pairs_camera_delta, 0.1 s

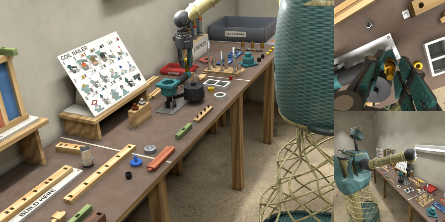R 99 -247 2118, 10 90 42, 94 -22 26, 29. Base. Camera 845, -9 -90 -42

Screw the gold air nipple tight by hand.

position x=+0 y=+0 z=+0 rotation rx=-2.4 ry=-23.0 rz=-10.7 | base forward=+0 left=+0 turn_left=+0.0
